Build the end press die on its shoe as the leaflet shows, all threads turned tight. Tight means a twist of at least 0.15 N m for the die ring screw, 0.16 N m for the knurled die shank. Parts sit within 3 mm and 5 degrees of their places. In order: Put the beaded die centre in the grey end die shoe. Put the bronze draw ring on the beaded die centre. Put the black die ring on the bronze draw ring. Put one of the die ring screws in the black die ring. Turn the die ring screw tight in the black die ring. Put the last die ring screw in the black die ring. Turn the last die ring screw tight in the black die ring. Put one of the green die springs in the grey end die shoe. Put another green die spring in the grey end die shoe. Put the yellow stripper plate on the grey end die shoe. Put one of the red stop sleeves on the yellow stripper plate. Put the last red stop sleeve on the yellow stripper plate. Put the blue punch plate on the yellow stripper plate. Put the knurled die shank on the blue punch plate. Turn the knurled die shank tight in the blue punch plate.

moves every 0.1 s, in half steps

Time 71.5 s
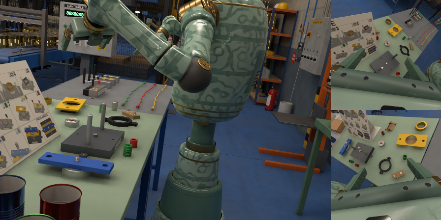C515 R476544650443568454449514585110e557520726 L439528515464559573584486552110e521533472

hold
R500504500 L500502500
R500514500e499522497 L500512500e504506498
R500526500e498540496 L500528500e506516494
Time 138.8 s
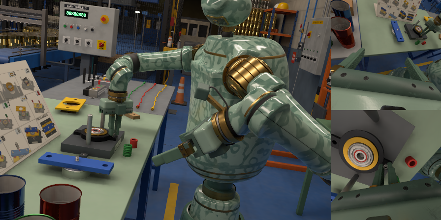C515 R466607544500600500583500555011e468550617 L508566421434559546548486587110e603566425

R498498499500608500500
R498498499499600502500
R498498499499564502500
hold
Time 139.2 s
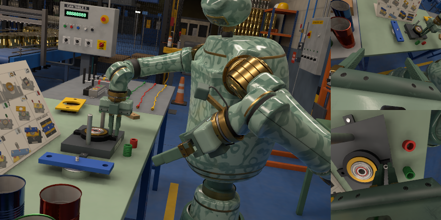C515 R466607544500600500599500490011e470556616 L508566421434559546548486587110e603566425

hold
hold
R498498499500500500510
R498498499500500500508
hold
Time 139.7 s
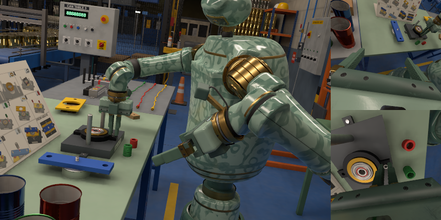C515 R466607544501600501599499488011e470556616 L508566421434559546548486587110e603566425

hold
hold
hold
R502500501500474500500
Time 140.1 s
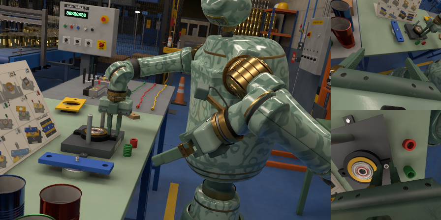C515 R465607544500600500600500491019e470556616 L508566421434559546548486587110e603566425

R502500501500432500500
R500500500500402500500e493478503
R500498500500394500500
R502498501500392500500
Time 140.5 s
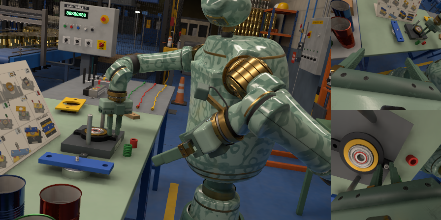C515 R465607544500600500582500558019e469551616 L508566421434559546548486587110e603566425

R502498501500392500500
R499500502500392500500
R499500502500392500500
R500498500500392500500
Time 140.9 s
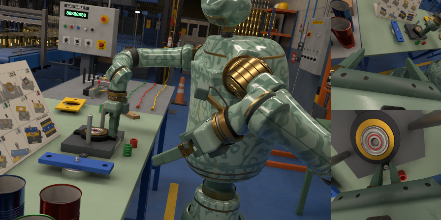C515 R465607544500600500525500597019e467544616 L508566421434559546548486587110e603566425

R502498501500392500500
R502498501500392500500
R500500500500392500500
R500500500500392500500
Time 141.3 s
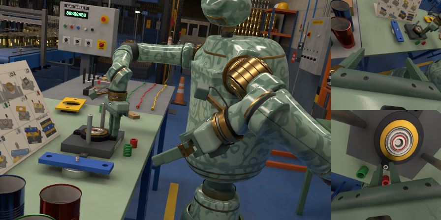C515 R465607544500600500439500579019e466538615 L508566421434559546548486587110e603566425

R500498500500392500500
R500498500500392500500
R500498500500392500500
R500498500500392500500
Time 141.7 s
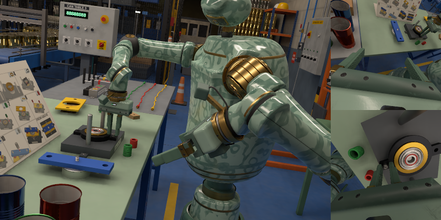C515 R465607544500600500401500510019e466532614 L508566421434559546548486587110e603566425

R502498501501392498500
R502500501501392498500
R500500500500392500500
R500500500500392500500
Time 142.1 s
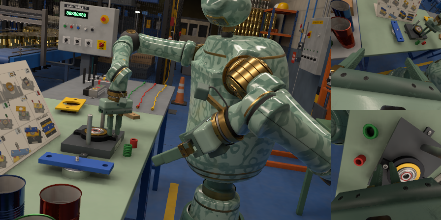C515 R465607544500600500417500444019e466527612 L508566421434559546548486587110e603566425

R500498500500392500500
R502498501500392500500
R502498501500392500500
R500498500500392500500
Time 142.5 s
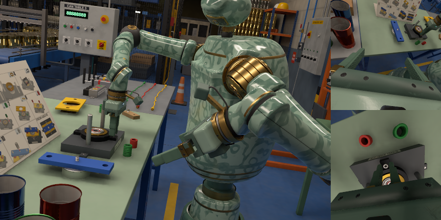C515 R465607544500600500494500400019e466522611 L508566421434559546548486587110e603566425

R500500500500392500500
R500500500500416500500
R501500503501460498500
R500498500500490500500
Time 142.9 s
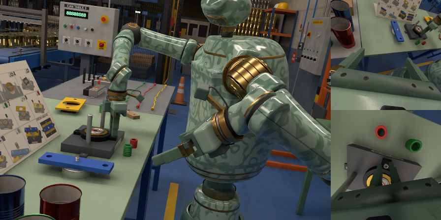C515 R465607544500600500541500409019e467520610 L508566421434559546548486587110e603566425

R500498500
R502498501500500500500
hold
R500500500
R500500500500500500490
hold
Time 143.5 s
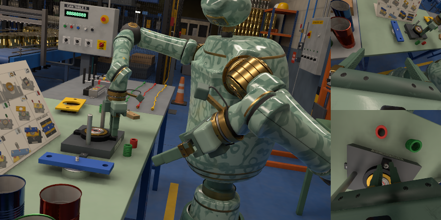C515 R465607544500600500541500409011e467520610 L508566421434559546548486587110e603566425

hold
hold
R501500503500524500497
R501500503500568500506
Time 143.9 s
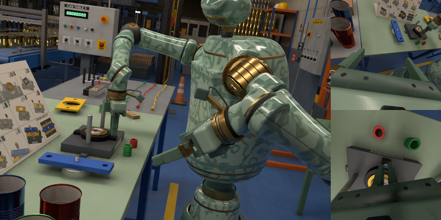C515 R465607544500600500528500404011e467520610 L508566421434559546548486587110e603566425

R501500503500598500500
R500500500500608500500
R500500500500608500500
R500500500500608500500
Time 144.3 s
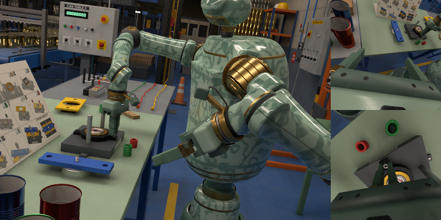C515 R465607544500600500451500413011e466523611 L508566421434559546548486587110e603566425

R500500500500608500500
R500500500500608500500
R501500498499608502500
R499500497499608502500
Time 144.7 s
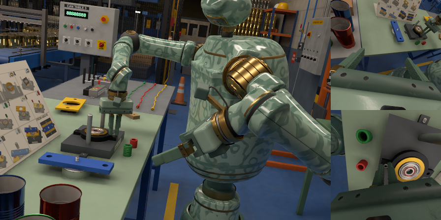C515 R466607545500600501406501465011e466528613 L508566421434559546548486587110e603566425

R499500497497608501500
R499500497497608501500
R498500496500608500500
R497500498500608500500e501534505
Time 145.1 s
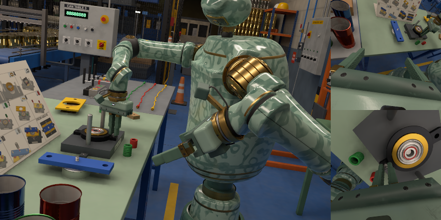C515 R466607545501600501410500543011e466533614 L508566421434559546548486587110e603566425

R497500498499608502500
R497500498498608503500
R497500498499608502500
R497500498499608502500
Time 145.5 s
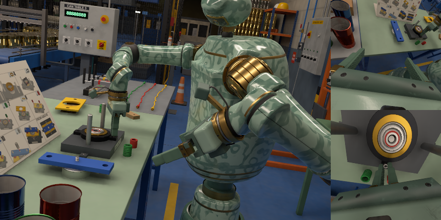C515 R466607544501600500478500598011e467540616 L508566421434559546548486587110e603566425

R497500498499608502500
R496500500499608502500
R496500500499608502500
R496500500500608500500
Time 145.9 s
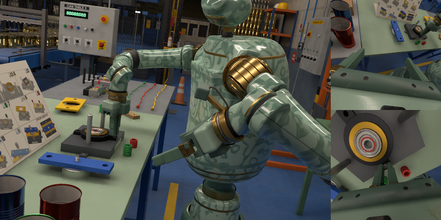C515 R466607544501600500555500583011e468546617 L508566421434559546548486587110e603566425

R496500500500608500500
R497500501500608500500
R497502501501608503500
R497502501501608503500
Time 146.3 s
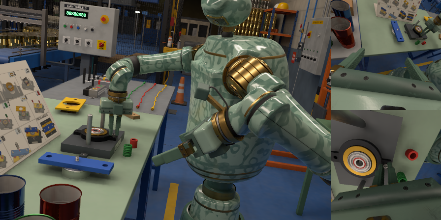C515 R466607544500600500598500518011e469553616 L508566421434559546548486587110e603566425

R497502501500586500500
R497502501498542499500
hold
hold
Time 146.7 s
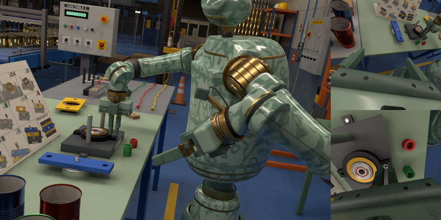C515 R466607544501600500599499489011e470557616 L508566421434559546548486587110e603566425

R499502502502500501510
R499502502502500501508
hold
hold
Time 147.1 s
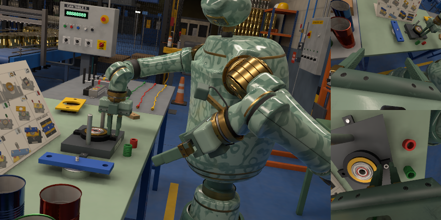C515 R465607544500600500599500489019e470556616 L508566421434559546548486587110e603566425

R500500500500490500500
R500500500500454500500
R502500501500416500500
R502500501500398500500
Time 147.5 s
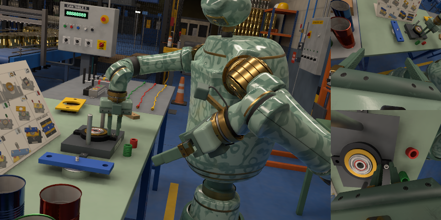C515 R465607544500600500595500530019e469554617 L508566421434559546548486587110e603566425

R501500498500394500500
R501500498500394500500
R502500501500394500500
R502500501500394500500
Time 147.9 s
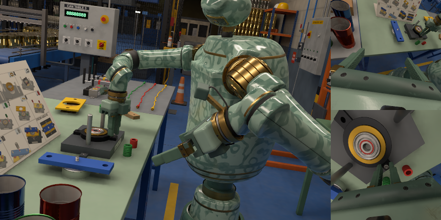C515 R465607544500600500546500589018e468547617 L508566421434559546548486587110e603566425

R502500501501394498500
R500500500500396500500
R498498499500396500500
R500498500500394500500
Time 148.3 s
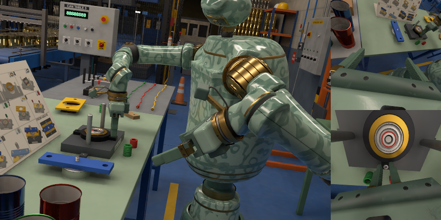C515 R466607544501600501470500595019e467540616 L508566421434559546548486587110e603566425

R500498500500394500500
R496498500499394502500
R491498495497394501500
R488498488496392502500
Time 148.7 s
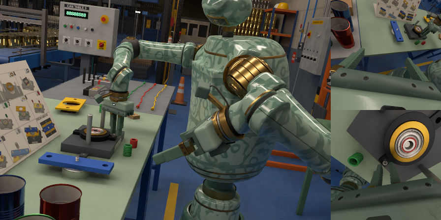C515 R468608547502600502412501547018e466534615 L508566422434559546548486587110e603566425

R484498484495392504500
R484498484493392503500
R486496480493390503500
R497504486497392501500
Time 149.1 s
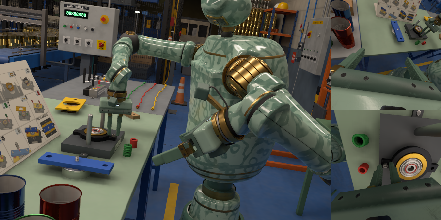C515 R465607544500600501405501470019e466529613 L508566421434559546548486587110e603566425

R501500498497394501500
R503500502498394499500
R502500501500394500500
R498500499500394500500
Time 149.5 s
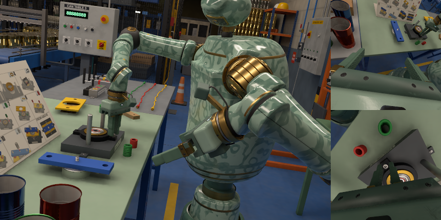C515 R465607544500600500454500411019e466524611 L508566421434559546548486587110e603566425

R500500500500402500500
R500498500500438500500
R502498501500476500500
hold
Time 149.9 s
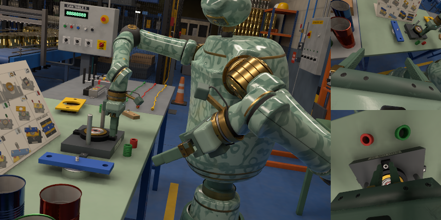C515 R466607544500600500490500400019e466522610 L508566421434559546548486587110e603566425

hold
R500500500500502500490
hold
hold
hold
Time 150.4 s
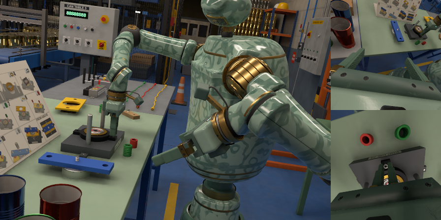C515 R465607544500600500489500401011e466522610 L508566421434559546548486587110e603566425

R502500501500506500497
R502500501500544500500
R502500501500584500500
R500500500498602499500
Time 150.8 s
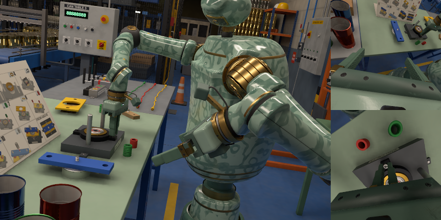C515 R465607544500600500468500405011e466523611 L508566421434559546548486587110e603566425

R500500500498604499500
R500500500500604500500
R500500500500606500500
R500500500500606500500
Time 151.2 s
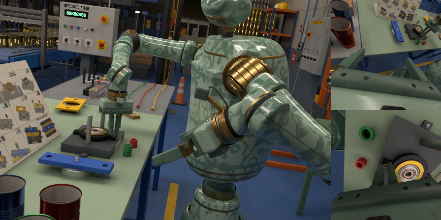C515 R466607544500600500407500464011e466528613 L508566421434559546548486587110e603566425

R498500499500606500500
R498500499500606500500
R498500499500606500500
R498500499499606502500
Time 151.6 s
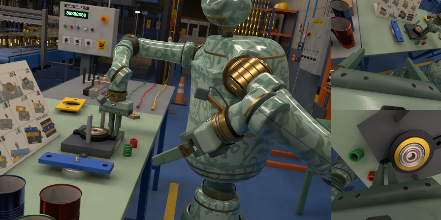C515 R466607544501600501409500540011e466533614 L508566421434559546548486587110e603566425

R498500499499606502500
R498500499500606500500
R498500499500606500500e503536507
R498500499499604502500
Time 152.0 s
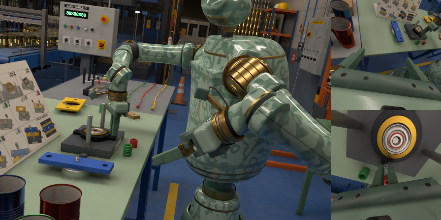C515 R466607544501600501464500593011e466539615 L508566421434559546548486587110e603566425

R498500499499604502500
R498500499499606502500
R497500501500606500500
R497500501500606500500
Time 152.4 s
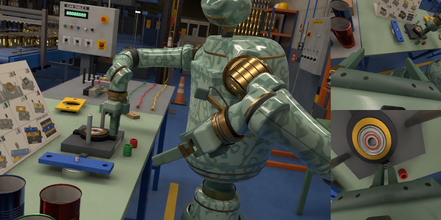C515 R466607544501600501540499591011e467545616 L508566421434559546548486587110e603566425

R497500501499606502500
R497500501499604502500
R497500501500606500500
R497500501500606500500
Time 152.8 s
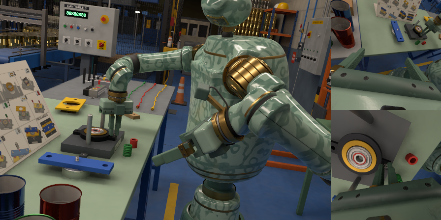C515 R466607544500600500589500545011e469552617 L508566421434559546548486587110e603566425

R499500502500598500500
R499500502500562500500
hold
hold
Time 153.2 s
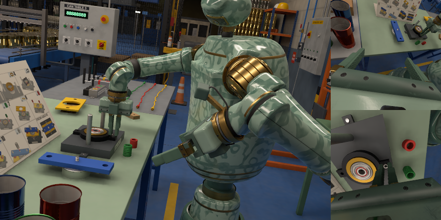C515 R466607544501600500599499490011e470556616 L508566421434559546548486587110e603566425

R499500502500500500500
hold
R499500502500500500508
hold
hold
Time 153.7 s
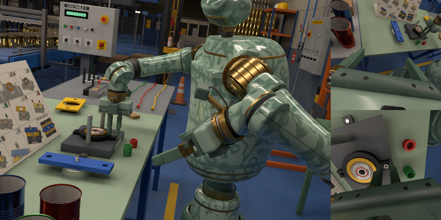C515 R466607544501600500599499489019e470556617 L508566421434559546548486587110e603566425

hold
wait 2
R501480503
R500458507
R501448529499496502500
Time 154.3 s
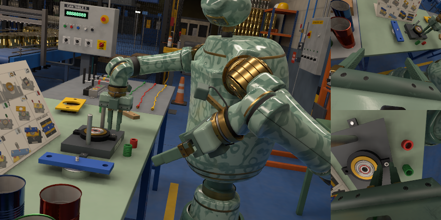C515 R465603545501600500599499489019e469554617 L508566421434559546548486587110e603566425

R503454558500494500500
R504464584500492500500
R505472601500490500500
R505482608501490498500
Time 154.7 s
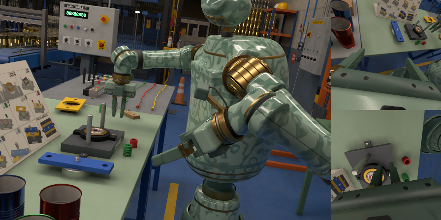C515 R466594564500600499600500496019e473548633 L508566421434559546548486587110e603566425

R504486610501490498500
R504490610502490501500
R504492610502490501500
R506494611501490498500
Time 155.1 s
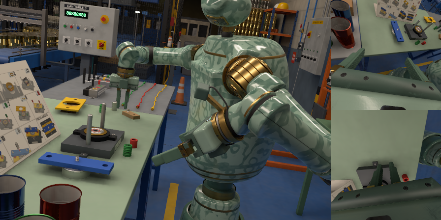C515 R467592587500600499600500503019e486544655 L508566421434559546548486587110e603566425

R504496610501490498500
R503498611501490498500
R505500612503490499500
R504500610502492501500
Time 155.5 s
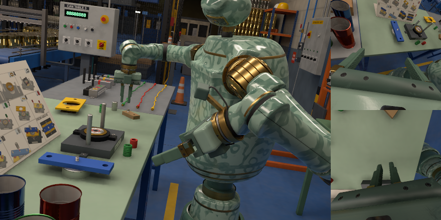C515 R468592611500600500599500511019e506539670 L508566421434559546548486587110e603566425

R504502610500492500500
R504504610500490500500
R504506610502490501500
R504512607502490501500
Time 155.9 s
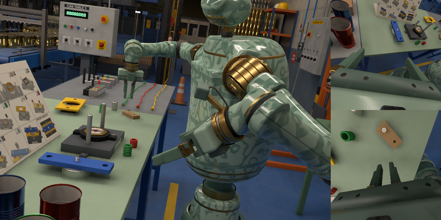C515 R469593635500600499598500518019e525533678 L508566421434559546548486587110e603566425

R505520605503492499500
R503530593501492498500
R503538574500494500500
R501538545
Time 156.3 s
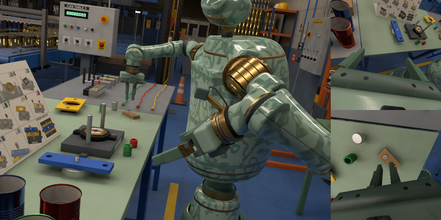C515 R469599652501600499597499522019e535530680 L508566421434559546548486587110e603566425

R502532520
R500518504
hold
hold
hold
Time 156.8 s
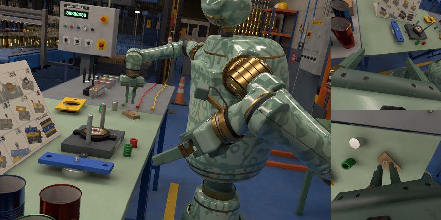C515 R469604654501600499597500522019e535530680 L508566421434559546548486587110e603566425

R498510496502500501504
R496524495502498501500
R498530496
R499530497
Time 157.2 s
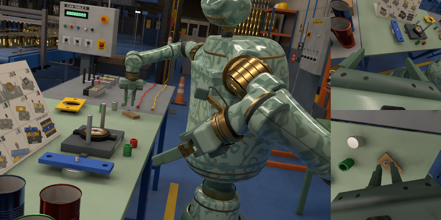C515 R469608654500600500597500523023e533531680 L508566421434559546548486587110e603566425

R501526498
R500518500
R500510500
hold
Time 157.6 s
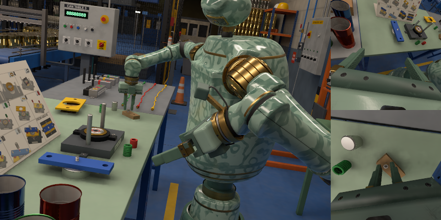C515 R469612653500600500597500523023e532532680 L508566421434559546548486587110e603566425

hold
hold
R500498500500500500477
hold
hold
